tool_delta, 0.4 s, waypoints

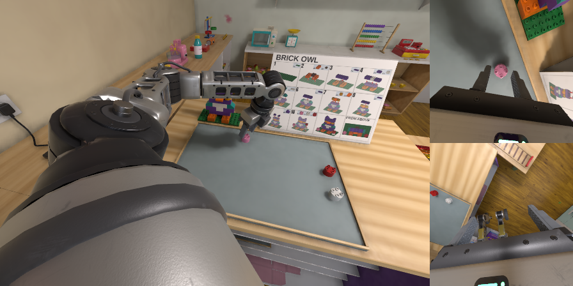R 505 116 -47, 0 100 0, 50 0 -87, 110. L 121 402 495, -17 96 21, 77 0 64, 44. Base. Head 60 43. Camera 456, 0 68 73, 100 0 0

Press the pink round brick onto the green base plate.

R500500500 L496501512500500500500 B500500500
